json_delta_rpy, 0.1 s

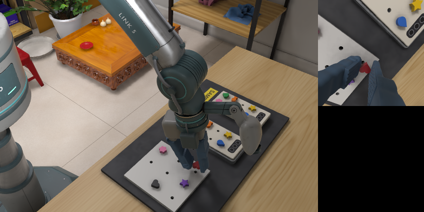R 745 58 49, 22 5 -97, 96 20 22, 19. Camera 885 -396 660, -35 64 -68, 88 48 0

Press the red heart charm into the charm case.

{"arm": {"position": {"x": -1.4, "y": 10.9, "z": 4.6}, "rotation": {"roll": 0.0, "pitch": 0.0, "yaw": 7.0}, "grip": 0.14}}
